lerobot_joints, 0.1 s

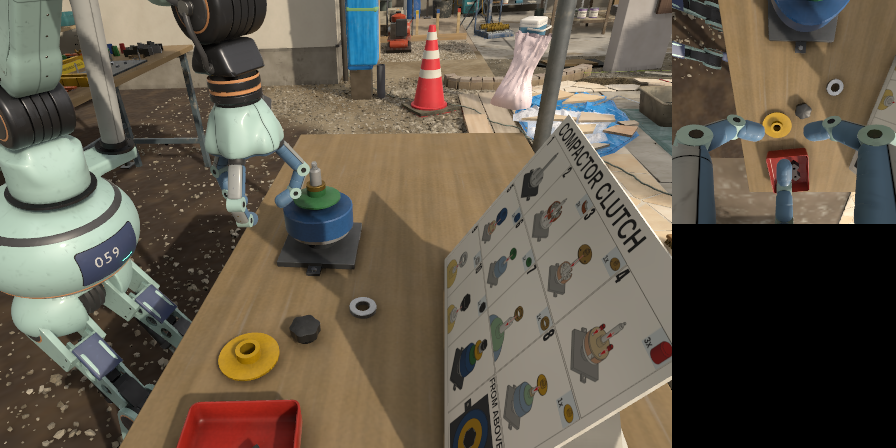R joints 9 21 85 2 63 3, 512 -81 188, 1 0 -100, 98 -22 1, 47, tips 0 -31 132, 27 16 133, -27 16 132. Torso joints 216. Base. Camera 837 -500 480, -38 76 -52, 91 42 -6
{"j1.pos": 9.2, "j2.pos": 21.2, "j3.pos": 85.4, "j4.pos": 2.0, "j5.pos": 63.0, "j6.pos": 2.8, "grip.pos": 33, "thumb_x.pos": 0.0, "thumb_y.pos": -31.3, "thumb_z.pos": 132.2, "index_x.pos": 27.1, "index_y.pos": 15.9, "index_z.pos": 132.9, "middle_x.pos": -27.0, "middle_y.pos": 15.9, "middle_z.pos": 132.1, "t1.pos": 215.6, "forward.pos": 0.0, "left.pos": 0.0, "turn_left.pos": 0.0}

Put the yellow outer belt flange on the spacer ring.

{"j1.pos": 13.8, "j2.pos": 24.4, "j3.pos": 83.7, "j4.pos": 2.9, "j5.pos": 61.6, "j6.pos": 4.8, "grip.pos": 33, "thumb_x.pos": 0.0, "thumb_y.pos": -32.0, "thumb_z.pos": 131.6, "index_x.pos": 26.9, "index_y.pos": 15.9, "index_z.pos": 132.9, "middle_x.pos": -27.0, "middle_y.pos": 16.0, "middle_z.pos": 132.1, "t1.pos": 215.6, "forward.pos": 0.0, "left.pos": 0.1, "turn_left.pos": 0.0}
